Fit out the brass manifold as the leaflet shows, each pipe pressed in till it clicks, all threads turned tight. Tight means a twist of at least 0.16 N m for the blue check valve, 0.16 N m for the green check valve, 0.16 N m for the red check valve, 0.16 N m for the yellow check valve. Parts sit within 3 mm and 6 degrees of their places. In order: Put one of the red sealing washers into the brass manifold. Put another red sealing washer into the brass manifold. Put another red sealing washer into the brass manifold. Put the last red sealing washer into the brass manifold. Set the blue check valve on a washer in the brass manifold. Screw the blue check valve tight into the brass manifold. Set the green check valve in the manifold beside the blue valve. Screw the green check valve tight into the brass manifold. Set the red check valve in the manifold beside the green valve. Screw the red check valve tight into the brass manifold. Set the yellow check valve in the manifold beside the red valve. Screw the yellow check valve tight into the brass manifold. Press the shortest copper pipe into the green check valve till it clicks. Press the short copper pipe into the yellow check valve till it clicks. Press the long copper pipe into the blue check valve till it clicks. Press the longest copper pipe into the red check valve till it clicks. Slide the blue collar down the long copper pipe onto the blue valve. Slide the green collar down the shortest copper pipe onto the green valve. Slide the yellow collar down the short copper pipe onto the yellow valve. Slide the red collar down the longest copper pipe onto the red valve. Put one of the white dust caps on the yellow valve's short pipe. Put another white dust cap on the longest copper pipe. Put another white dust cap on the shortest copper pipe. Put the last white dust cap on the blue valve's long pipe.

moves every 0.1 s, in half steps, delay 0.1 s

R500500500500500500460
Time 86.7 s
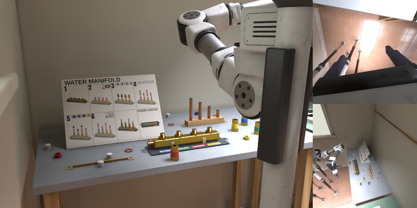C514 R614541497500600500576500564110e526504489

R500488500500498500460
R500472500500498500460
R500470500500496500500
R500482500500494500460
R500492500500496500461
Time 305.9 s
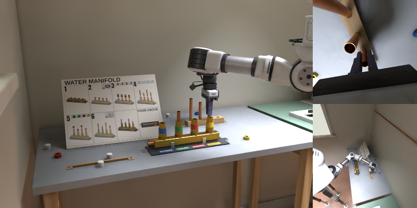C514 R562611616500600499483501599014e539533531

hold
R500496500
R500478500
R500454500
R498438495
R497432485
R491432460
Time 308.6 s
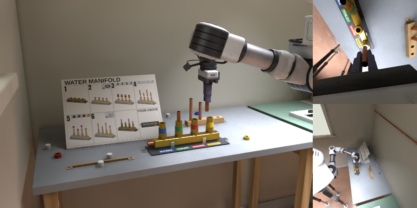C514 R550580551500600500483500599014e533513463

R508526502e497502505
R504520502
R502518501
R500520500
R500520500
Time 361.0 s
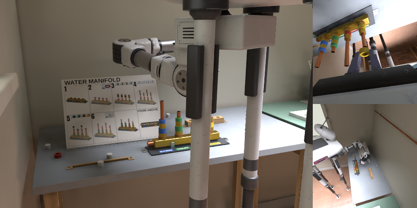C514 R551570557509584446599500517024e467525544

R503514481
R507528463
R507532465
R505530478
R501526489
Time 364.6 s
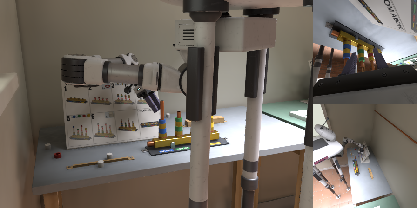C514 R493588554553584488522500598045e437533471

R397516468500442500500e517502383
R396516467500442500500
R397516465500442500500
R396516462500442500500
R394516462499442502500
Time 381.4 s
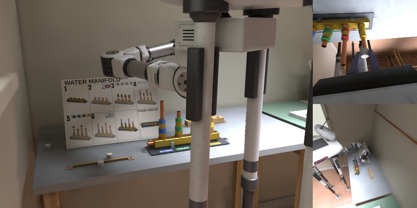C514 R549570558528584453586500550021e458535536

R500502500500500500500
R502502496
R512512481
R522522466e500504500
R520530465e500508500
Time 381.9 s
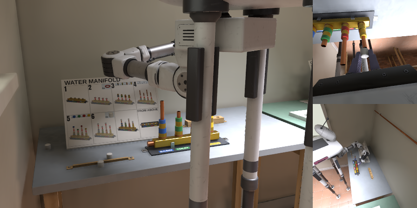C514 R551572555527584453586500550021e458536536

R515530476e500512500
R505526489e497512496
R502522496
R500522500
R500522500
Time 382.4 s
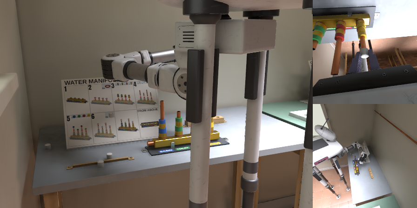C514 R553579551528584453586500550021e458539535

R500516500
hold
hold
R500504500500500500519
hold
hold
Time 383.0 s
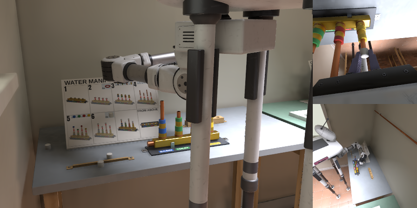C514 R553581550528584453586500550021e457540535

hold
hold
hold
R499494502
R495470506
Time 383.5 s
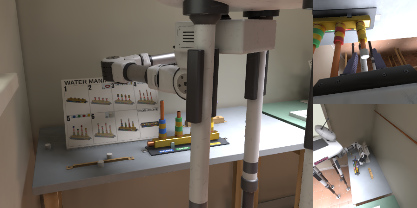C514 R553581550528584453586500550040e457540535

R486446513
R468428524503492504500
R444424530506482505500
R419436522508478506500
R403456509506476505500
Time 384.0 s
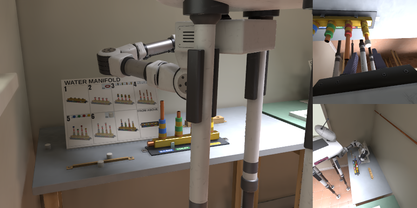C514 R542564556530586459581500559040e452531528

R394476496506476505500e444484399
R392492483508476506500
R391506471507476508500
R393514468507476508500
R395520464507476508500e472508383
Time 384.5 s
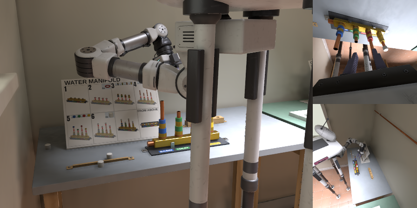C514 R513562551533590472565500576040e439531499

R397524463506476510500e482482372
R399528460504476509500e492484375
R400530458504476509500e498506385
R399534460504476509500e504512390
R399534460503476511500e515486391
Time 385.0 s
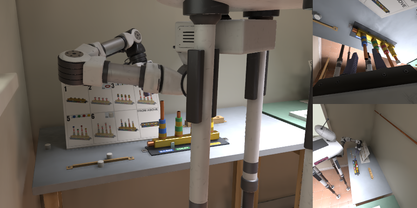C514 R486570541531594484547500588040e437531467

R399534460503476511500e521482401
R397534463503476511500
R396534467503476511500
R395534469503476511500
R394534471502476510500
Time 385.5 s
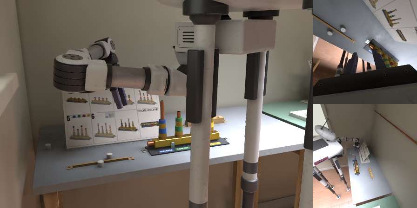C514 R459579531525597494526500597040e442532445

R393534477502476510500
R390536482501474512500
R390536487501474512500
R390536496501476512500
R390536504501476512500
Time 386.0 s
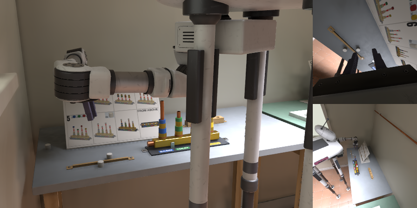C514 R430589526517599499504500600040e444536440

R391534516501476512500
R392534528501476512500
R395534538499476511500
R399536545499476511500
R400542546498476513500
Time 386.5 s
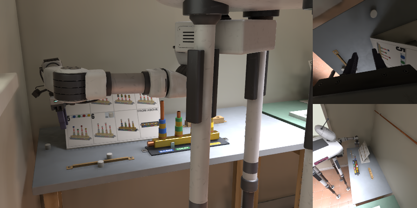C514 R402598533508600501482500598040e439539452

R408548545498476513500
R431552534499478511500
R456550525498484508500
R479530514500492504500
R494510508
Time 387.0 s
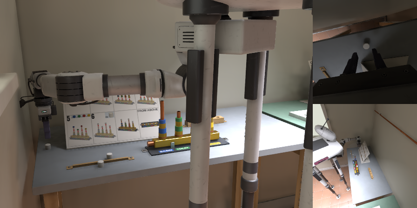C514 R386609539501600500466501594040e437544464

hold
hold
hold
R499518502
R496536503
R496546503
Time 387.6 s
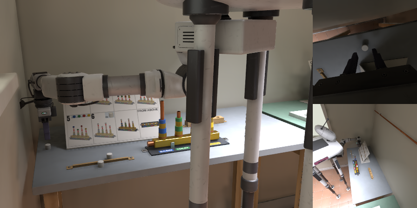C514 R385612540500600500466500594040e437546466

R497542501
R498536499
R500528500
R500518500
R500506500
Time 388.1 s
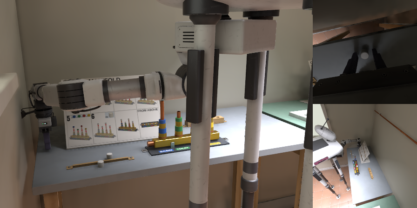C514 R385622540500600500466500594040e437551467

hold
hold
hold
R500500500500500500460
hold
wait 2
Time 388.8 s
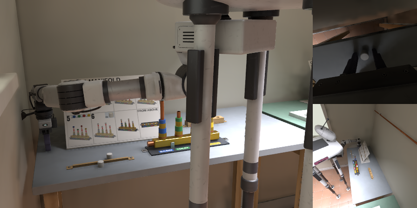C514 R385622540500600500466500594028e437551467

hold
hold
R500496500
R500472500
R503442499500502500500
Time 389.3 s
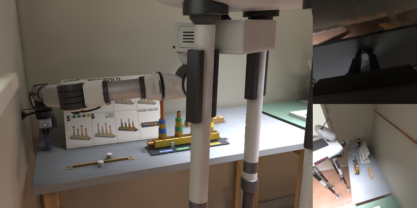C514 R385620540500600500466500594021e437549467

R515416497500512500500
R530404495500524500500
R548406493500530500500
R565416491498532499500
R582432488498532499500
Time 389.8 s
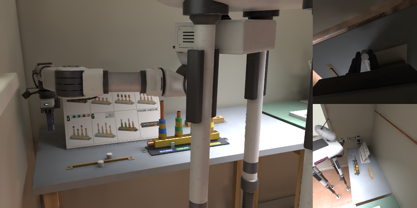C514 R394597539500600500486500599021e438537459

R593446489500532500500
R601458491501532498500
R604464495499532497500
R606466500498532499500
R607468505498532499500
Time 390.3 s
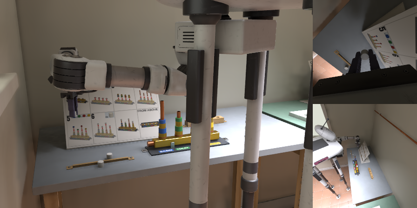C514 R420585537499600500515500599021e441530449

R606468512499532497500
R604466517499532497500
R604466521501532498500
R604466524501532498500
R603468528500532500500
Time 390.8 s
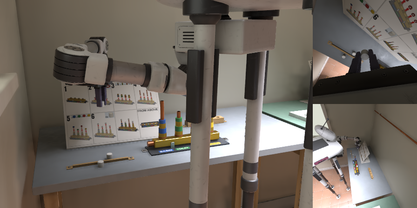C514 R448576541500600500543500590021e442525451

R602468529498532499500
R601468531499534497500
R601466531501532498500
R600466533501532498500
R600466533500532500500
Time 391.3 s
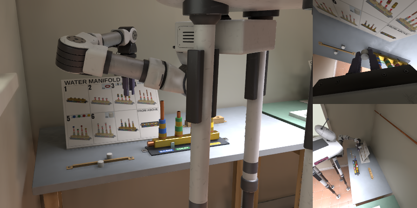C514 R475567549500600500567500574021e440519467

R599468535500532500500
R599468535500532500500
R599468535499532497500
R599470535501532498500
R599472535501532498500
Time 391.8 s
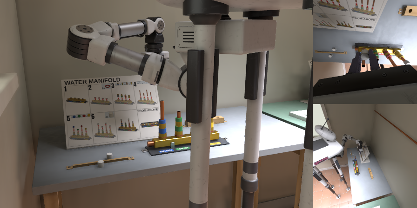C514 R501558559500600500586500551021e443511491

R601474536500532500500
R601478536500532500500
R597484534501530498500
R580500527501526498500
R557512520500520500500
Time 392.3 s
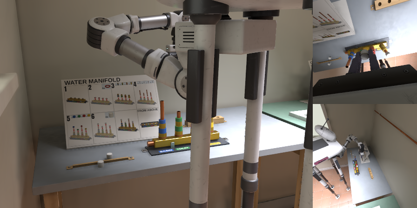C514 R526554567500600500597500525021e453506515

R530512511500512500500
hold
hold
hold
B499500500
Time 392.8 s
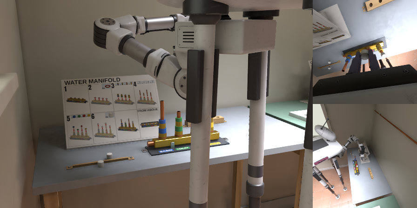C514 R530555569500600500598500520021e455507519

B491505500
R500500500 B479513501
B467521502
B462524502
B467521501
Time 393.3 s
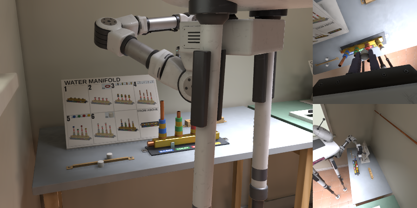C514 R533555555500600500598500521021e459507505

B480512501
hold
hold
hold
hold
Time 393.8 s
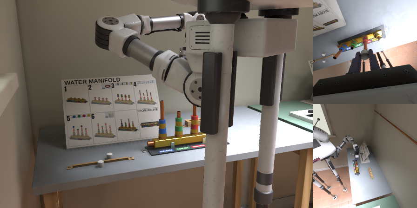C514 R535556550500600500598500521021e460507500

hold
hold
hold
R500504500500506500500
R503508499500514500500
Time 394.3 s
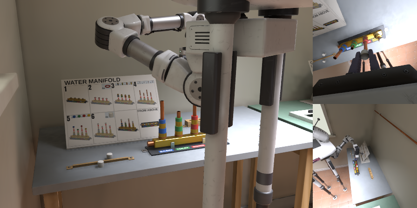C514 R535556550500600500598500519021e460507500

R503512499500522500500
R503514499500524500500
R503512499500520500500
R502508501500516500500
R500504500
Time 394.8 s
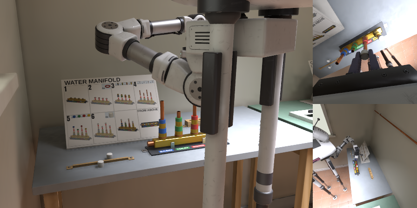C514 R536559550500600500600500501021e460511502

hold
hold
hold
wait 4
R499516488
R498532478
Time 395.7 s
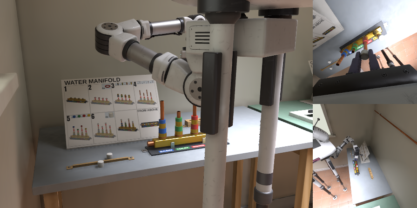C514 R536560549500600500600500500021e459511501

R498534481
R500526491
R501522498
R500520500
R500520500
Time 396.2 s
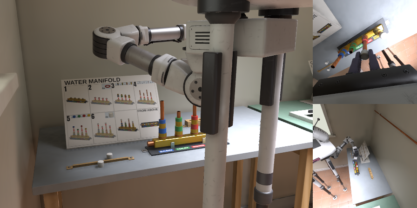C514 R535567546500600500600500500021e457515501

R500520500
R500514500
R500506500
hold
hold
R500502500500500500519
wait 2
